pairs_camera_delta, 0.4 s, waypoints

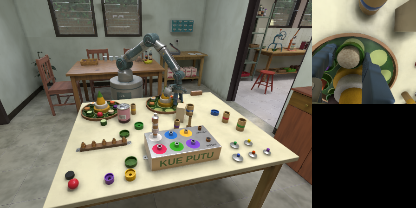R 171 -4 1426, -7 92 39, -70 23 -68, 68. Base. Camera 694, 1 -89 -45

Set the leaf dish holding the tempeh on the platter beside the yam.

position x=+0 y=+28 z=+12 rotation rx=+0.0 ry=-0.2 rz=+0.5 grip=-1 | base forward=+0 left=+0 turn_left=+0.0
